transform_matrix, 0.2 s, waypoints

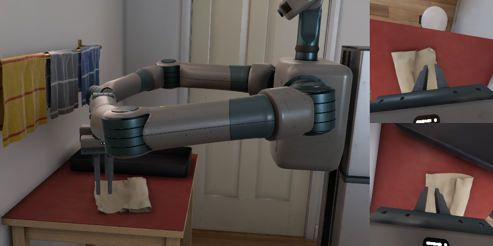R 673 -47 50, -1 0 -100, -97 -24 1, 22. L 625 82 51, 0 1 -100, 95 32 0, 22. Base. Camera 272 1220 539, 10 -97 -23, -99 -11 3
right matrix: 0.240 -0.971 -0.008 0.673 -0.971 -0.240 0.000 -0.047 -0.002 0.008 -1.000 0.050; gripper: 0.022
left matrix: -0.315 0.949 -0.003 0.625 0.949 0.315 0.008 0.082 0.008 0.000 -1.000 0.051; gripper: 0.022
base: 0.000 0.000 0.000

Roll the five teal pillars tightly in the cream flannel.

right matrix: 0.240 -0.971 0.003 0.678 -0.971 -0.240 0.000 -0.045 0.001 -0.003 -1.000 0.049
left matrix: -0.324 0.946 0.002 0.630 0.946 0.324 0.001 0.083 0.000 0.002 -1.000 0.050
